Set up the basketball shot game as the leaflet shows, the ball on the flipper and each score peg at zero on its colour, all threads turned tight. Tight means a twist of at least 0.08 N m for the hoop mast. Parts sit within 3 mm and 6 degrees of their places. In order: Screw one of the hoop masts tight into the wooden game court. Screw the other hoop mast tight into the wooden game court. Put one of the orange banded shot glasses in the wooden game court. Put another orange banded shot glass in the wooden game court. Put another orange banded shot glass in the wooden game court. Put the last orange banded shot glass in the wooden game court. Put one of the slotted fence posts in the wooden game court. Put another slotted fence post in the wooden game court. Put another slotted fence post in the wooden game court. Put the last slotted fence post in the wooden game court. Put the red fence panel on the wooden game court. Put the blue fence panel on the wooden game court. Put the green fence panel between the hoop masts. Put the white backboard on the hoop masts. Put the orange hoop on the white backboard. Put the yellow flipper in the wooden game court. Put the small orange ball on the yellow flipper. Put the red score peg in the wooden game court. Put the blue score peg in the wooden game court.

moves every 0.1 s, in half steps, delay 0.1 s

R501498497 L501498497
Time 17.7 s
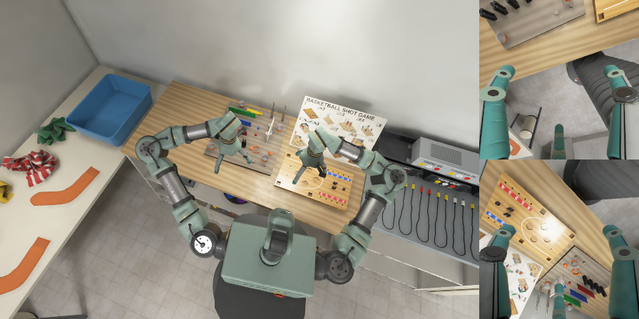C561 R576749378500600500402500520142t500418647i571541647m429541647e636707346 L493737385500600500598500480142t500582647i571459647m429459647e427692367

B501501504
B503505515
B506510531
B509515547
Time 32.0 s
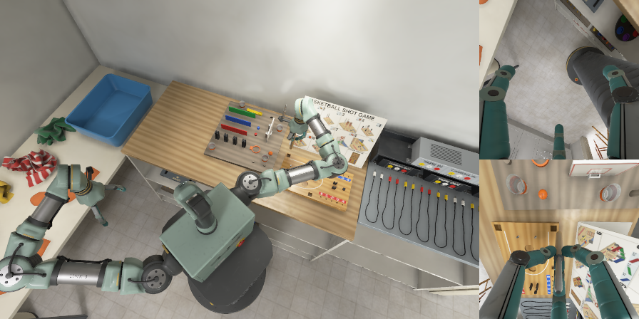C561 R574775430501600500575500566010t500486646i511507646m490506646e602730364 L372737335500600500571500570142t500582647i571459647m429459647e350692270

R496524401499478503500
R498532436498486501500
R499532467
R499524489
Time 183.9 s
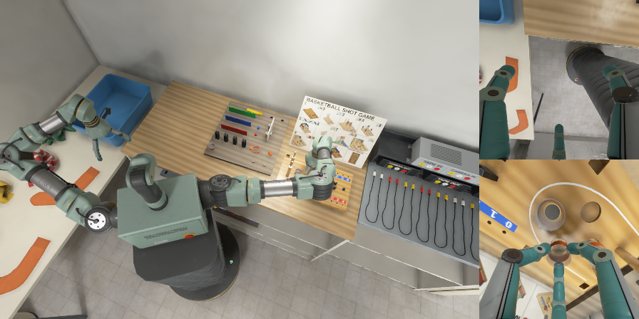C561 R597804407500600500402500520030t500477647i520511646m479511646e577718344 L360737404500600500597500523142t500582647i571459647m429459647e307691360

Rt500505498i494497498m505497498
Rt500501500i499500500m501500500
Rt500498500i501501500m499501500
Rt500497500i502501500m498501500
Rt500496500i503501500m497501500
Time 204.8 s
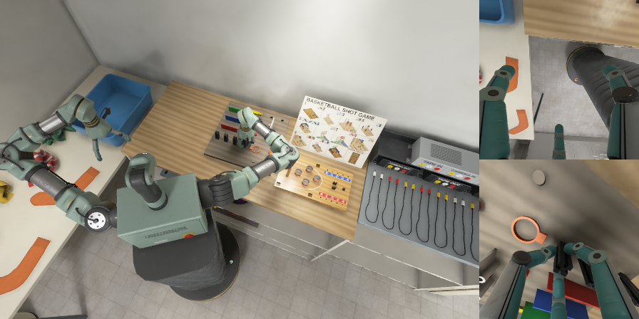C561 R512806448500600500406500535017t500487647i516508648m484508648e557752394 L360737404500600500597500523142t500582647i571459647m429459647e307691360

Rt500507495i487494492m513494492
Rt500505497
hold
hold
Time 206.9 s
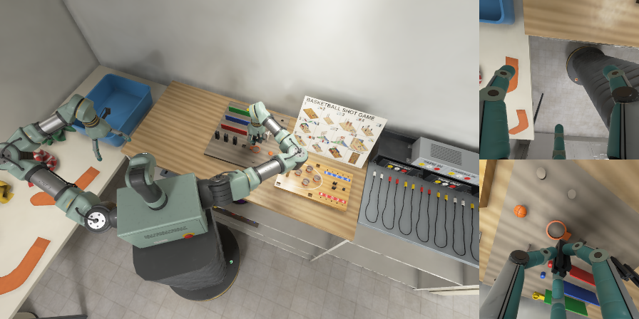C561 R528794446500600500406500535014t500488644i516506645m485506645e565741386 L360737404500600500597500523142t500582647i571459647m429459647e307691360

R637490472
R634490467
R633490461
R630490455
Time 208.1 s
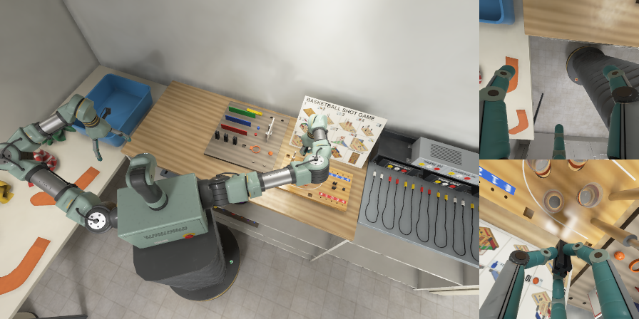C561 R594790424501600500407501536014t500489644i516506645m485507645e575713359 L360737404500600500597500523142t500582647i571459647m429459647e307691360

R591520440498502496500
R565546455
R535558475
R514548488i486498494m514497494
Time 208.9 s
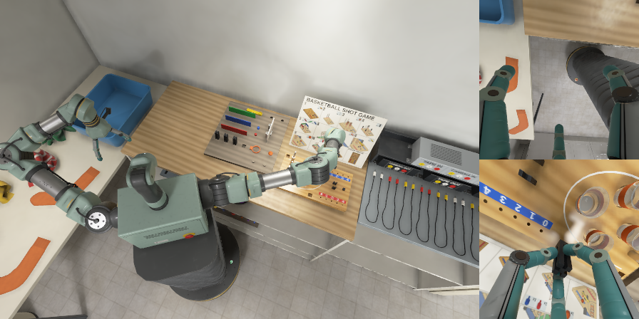C561 R613800413503600499407504537014t500489643i515507645m485507645e575715358 L360737405500600500597500523142t500582647i571459647m429459647e307692360

R498498496
hold
hold
R498498501m514498494
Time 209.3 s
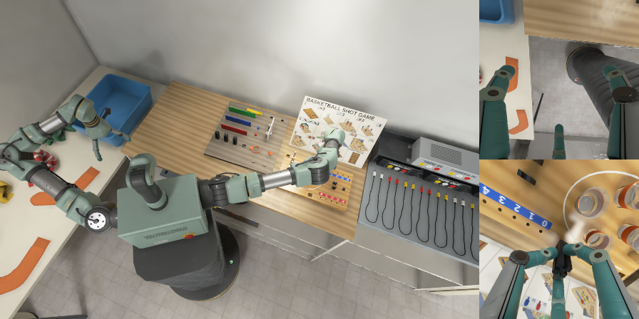C561 R613801413504600499407504537014t500489643i515507645m485507645e575716358 L360737404500600500597500523142t500582647i571459647m429459647e307691360

R497498504501498502500
R496500505
R497504504
R496508502
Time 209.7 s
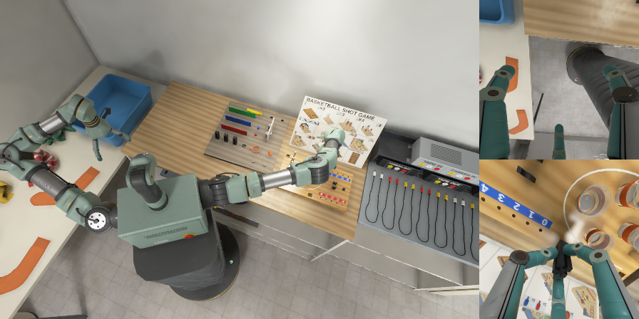C561 R613801414503600499407503536014t500489643i515507645m485507645e575716359 L360737404500600500597500523142t500582647i571459647m429459647e307691360

R497510499
R498506496
hold
R498498496502500499500m515497493
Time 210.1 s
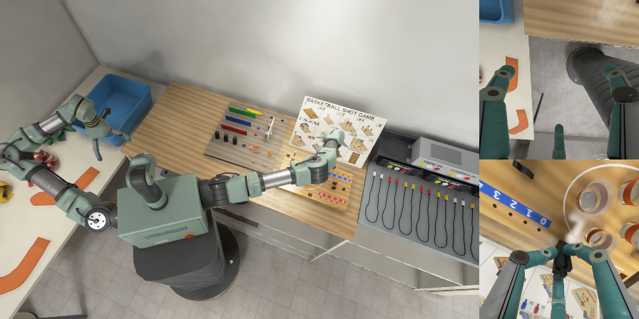C561 R613803414503600499407503536014t500489643i515507645m485507645e575717360 L360737405500600500597500523142t500582647i571459647m429459647e307691360

hold
R499496498
hold
R499502498
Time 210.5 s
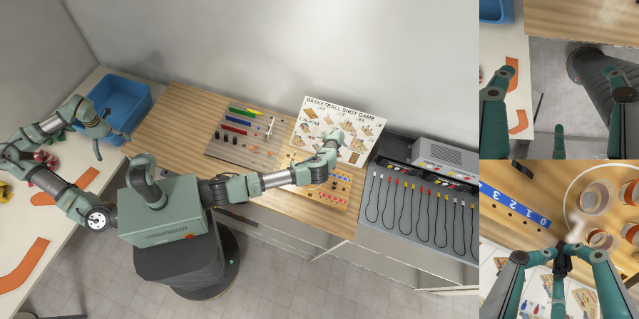C561 R613803414503600500407503536014t500489643i515507645m485507645e575717360 L360737404500600500597500523142t500582647i571459647m429459647e307691360

R498510496t500502499
R498516496
R498514496
hold
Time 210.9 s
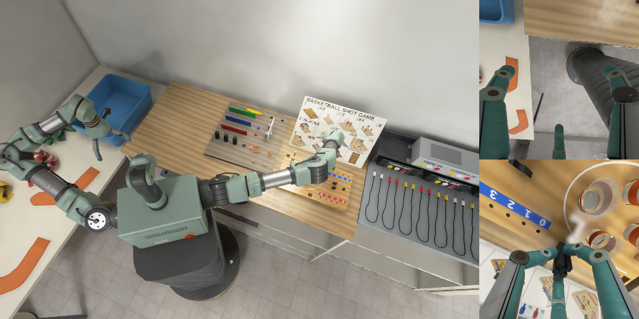C561 R613805414503600500407503536014t500489643i515507645m485507645e575718360 L360737405500600500597500523142t500582647i571459647m429459647e307691360

R499502498500500500500
hold
hold
hold
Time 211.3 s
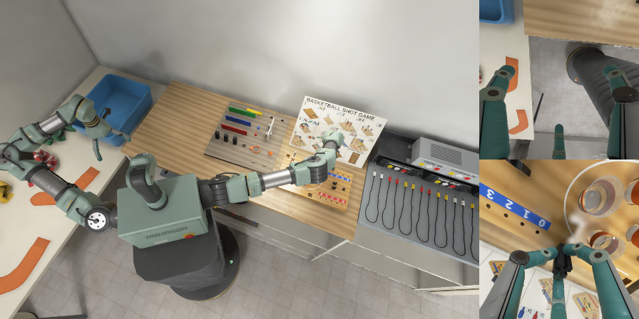C561 R613806414503600500407503536013t500489643i515507645m485507645e575719361 L360737404500600500597500523142t500582647i571459647m429459647e307691360

Rt500501500i493499497m508499497
Rt500501500i499500500m501500500
Rt500498500i501501500m499501500
Rt500497500i502501500m498501500
Rt500495500i503502500m497502500
Rt500493501i504503500m496503500
R498496496t500492502i504504501m496504501
Rt500493502i502503501m498503501
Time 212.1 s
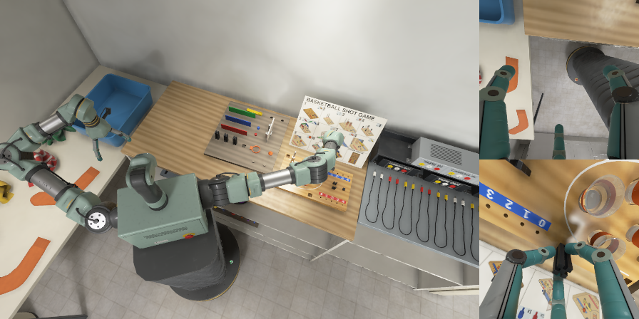C561 R613806414503600500407503536022t500484644i519509646m481509646e575719361 L360737405500600500597500523142t500582647i571459647m429459647e307691360

Rt500495502
Rt500497501
Rt500498501
hold
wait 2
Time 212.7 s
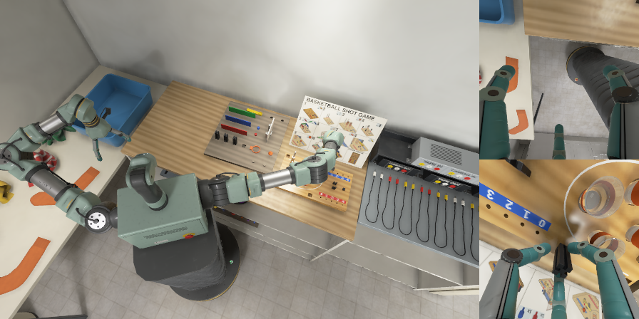C561 R613806414503600500407503536032t500476647i521512647m479512647e575719361 L360737404500600500597500523142t500582647i571459647m429459647e307691360

R496486497
R496470497
R499446498
R498424496
R483414506
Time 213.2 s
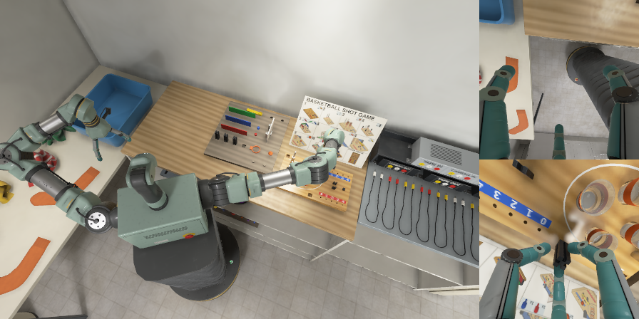C561 R613801414503600500407503536032t500476647i521512647m479512647e575717360 L360737405500600500597500523142t500582647i571459647m429459647e307691360

R455416521e499474485
R424434541
R400460554
R386482563
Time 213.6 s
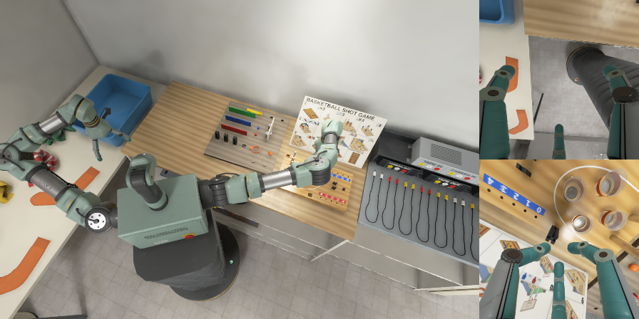C561 R605788419503600500407503536032t500476647i521512647m479512647e575712356 L360737404500600500597500523142t500582647i571459647m429459647e307692360

R379494567
R378498565
R377498563
R375498560
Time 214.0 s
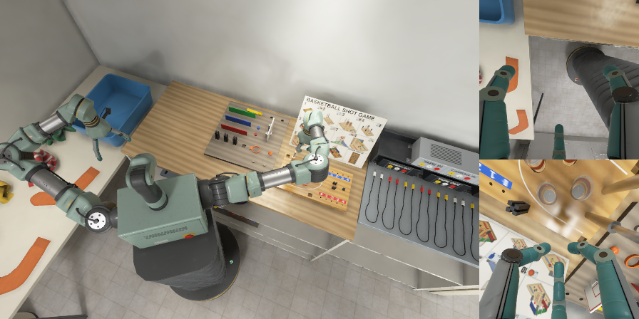C561 R585787430503600500407503536032t500476647i521512647m479512647e575714360 L360737405500600500597500523142t500582647i571459647m429459647e307692360

R374496556
R372496553501498502500
R372498548
R369498543
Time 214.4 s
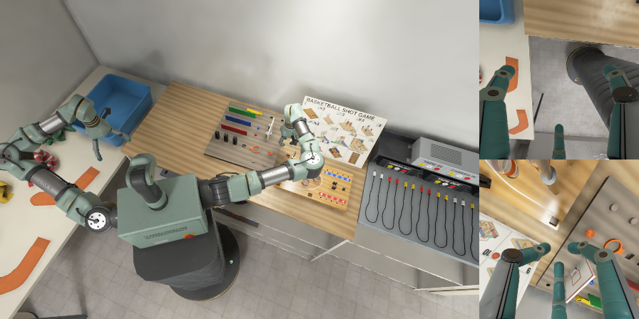C561 R564787439503600500407503536032t500476647i521512647m479512647e573723368 L360737404500600500597500523142t500582647i571459647m429459647e307691360

R367498539e467576576
R364496534501500502500e462562578
R364496529e457552578
R363496523e453548578
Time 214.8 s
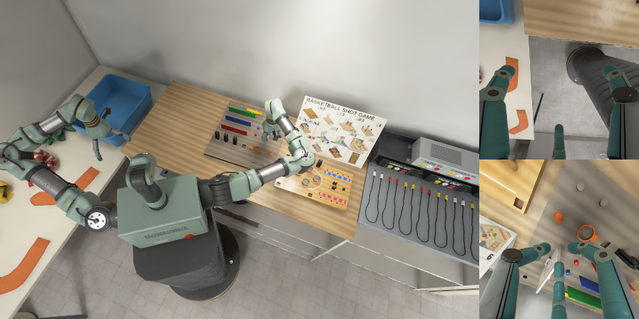C561 R542787446502600500407502536032t500476647i521512647m479512647e568736380 L360737405500600500597500523142t500582647i571459647m429459647e307691360

R363498521501498502500
R362498520e443532581
R362498520499498503500e439516583
R371502517e439506579
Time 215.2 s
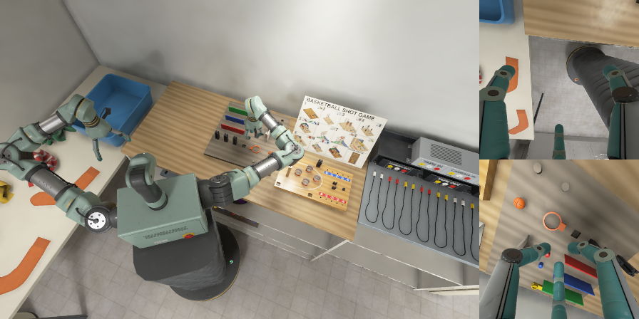C561 R518788450501600500406501535032t500476647i521512647m479512647e560743393 L360737404500600500597500523142t500582647i571459647m429459647e307691360

R386510514499500503500e443508568
R415522510501500502500e455512548
R451530505e469520527
R479528499
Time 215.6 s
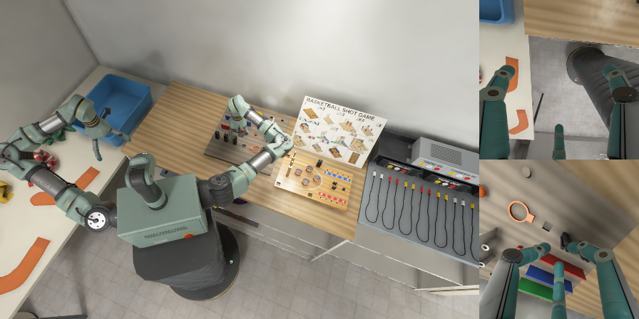C561 R500790453501600500406501535032t500476647i521512647m479512647e551744404 L360737405500600500597500523142t500582647i571459647m429459647e307691360

R496520497
R501508497
hold
hold
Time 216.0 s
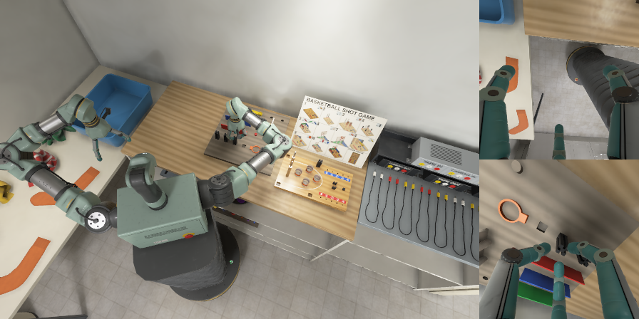C561 R499794453500600500406500535032t500476647i521512647m479512647e549747405 L360737404500600500597500523142t500582647i571459647m429459647e307691360

hold
R499510498t500499500i501501500m499501500
R501522497
R501540497
